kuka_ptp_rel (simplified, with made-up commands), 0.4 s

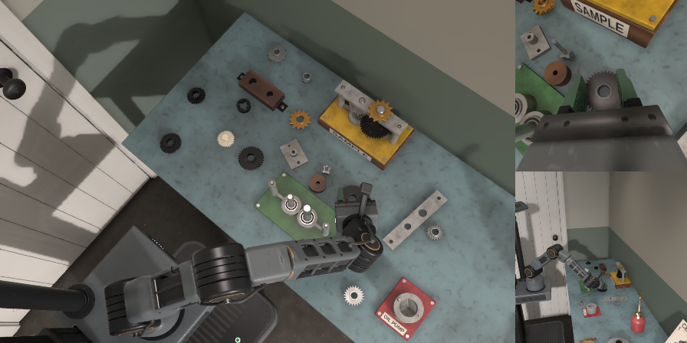R joints 37 43 86 -113 -60 -122, 593 -213 35, 61 54 -57, 67 -74 2, 47. Torso joints 429. Base. Camera 286 -322 1251, 16 26 -95, 65 -76 -10

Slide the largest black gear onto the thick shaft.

PTP_REL {A1 0.00, A2 0.31, A3 -0.16, A4 0.09, A5 0.03, A6 -0.15}
GRIP(0.2)
